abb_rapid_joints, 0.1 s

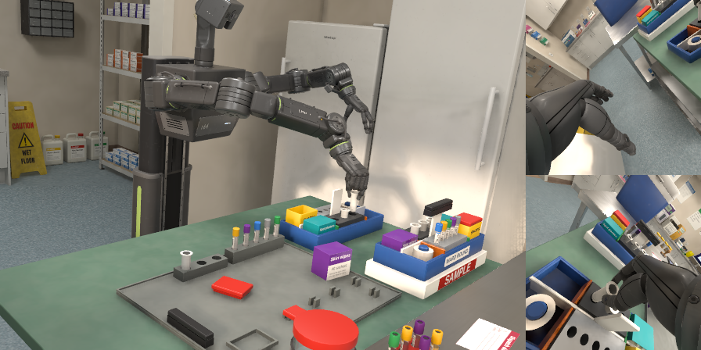R joints 98 12 -110 73 63 -64 82, 656 -27 115, 3 -1 -100, 98 -17 3, 8, tips 13 24 105, 13 51 106, 5 38 53, -8 34 48, -18 34 44. L joints 128 87 -113 123 78 -72 38, 456 359 229, 0 0 -100, -100 0 0, 81, tips 13 10 103, 18 -89 104, 3 -90 105, -11 -90 102, -24 -88 86. Torso joints 727. Base. Camera 1240 -1399 552, -53 81 -27, 82 57 9
T_ROB_R: MoveAbsJ [98.0,11.8,-110.4,72.7,63.2,-64.0,82.2], vmax, fine, tool0;
T_ROB_R: g_MoveTo 7.6;
T_ROB_R: Set_thumb [12.7,24.2,104.6];
T_ROB_R: Set_index [13.3,50.8,105.9];
T_ROB_R: Set_middle [5.3,37.9,53.0];
T_ROB_R: Set_ring [-8.1,34.4,47.9];
T_ROB_R: Set_little [-18.1,34.2,43.6];
T_ROB_L: MoveAbsJ [128.2,87.2,-113.1,122.8,77.8,-71.7,37.6], vmax, fine, tool0;
T_ROB_L: g_MoveTo 80.6;
T_ROB_L: Set_thumb [12.6,10.4,103.3];
T_ROB_L: Set_index [17.7,-89.1,104.2];
T_ROB_L: Set_middle [3.4,-89.6,105.2];
T_ROB_L: Set_ring [-10.5,-90.1,102.1];
T_ROB_L: Set_little [-23.7,-87.9,85.7];
Set_torso [726.8];
Set_base [0.0,0.0,0.0];

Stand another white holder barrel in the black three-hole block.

T_ROB_R: MoveAbsJ [97.8,11.9,-110.6,72.6,62.7,-63.8,82.6], vmax, fine, tool0;
T_ROB_R: g_MoveTo 0.0;
T_ROB_R: Set_thumb [13.8,36.8,101.4];
T_ROB_R: Set_index [15.2,37.7,101.5];
T_ROB_R: Set_middle [5.3,37.9,52.9];
T_ROB_R: Set_ring [-8.2,34.5,47.7];
T_ROB_R: Set_little [-18.1,35.1,42.6];
